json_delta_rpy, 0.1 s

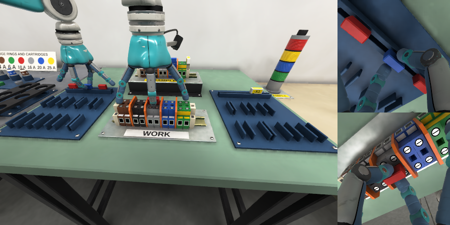R 407 79 67, 0 0 -100, -97 -23 0, 6, tips 0 -10 122, 76 0 122, 0 10 122, -76 0 122. L 534 352 32, -1 5 -100, 100 6 0, 15, tips 0 15 123, 95 0 110, 0 -14 123, -95 0 110. Base. Head 7 36. Camera 164 11 208, 80 10 -59, 13 -99 0

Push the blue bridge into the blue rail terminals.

{"right": {"position": {"x": 0.3, "y": -0.1, "z": -4.0}, "grip": 0.00}, "left": {"grip": 0.06, "thumb": {"thumb_x": 0.0, "thumb_y": -1.3, "thumb_z": 0.0}, "middle": {"middle_x": 0.0, "middle_y": 1.5, "middle_z": 0.0}}}
